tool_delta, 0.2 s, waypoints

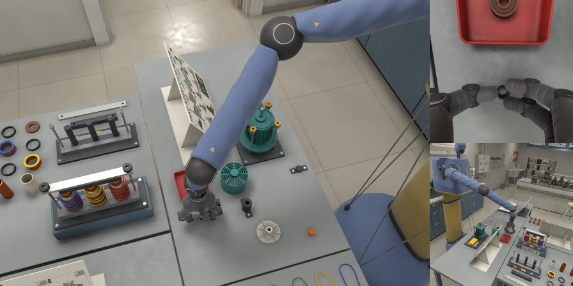R -50 1338 579, 3 100 1, 97 -3 25, 9, tips 0 -17 158, 15 14 160, -15 14 160. Base. Camera 1357, 0 83 56, 100 0 0

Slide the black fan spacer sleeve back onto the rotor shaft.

R499500492500500500498t500501500i500498499m500500499 B500500500
